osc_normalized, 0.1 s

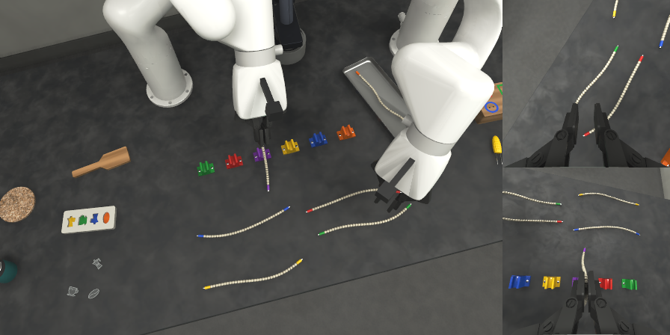R 314 -109 128, 57 -6 -82, 14 -97 17, 5. L 483 120 89, 31 -29 -91, -78 -62 -6, 22. Camera 695 -126 810, -41 -2 -91, 14 99 -9

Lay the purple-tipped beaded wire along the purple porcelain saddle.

[-0.083, -0.008, -0.047, 0.000, 0.000, 0.000, 0.99, 0.020, -0.007, -0.013, -0.029, 0.004, -0.116, 0.50]
